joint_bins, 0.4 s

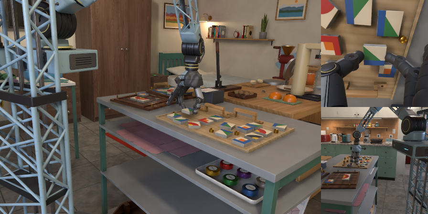R joints 80 53 41 117 -62 35 -67, 450 -419 54, 1 0 -100, 32 95 1, 45, tips 0 -35 176, 30 111 168, 0 33 178, -30 110 168. Torso joints 657. Camera -655 -899 373, 84 48 -26, 50 -86 3

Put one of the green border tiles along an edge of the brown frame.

110 116 125 138 148 115 196 51 128 128 128 128 123 130 128 128 128 128 121 132 128
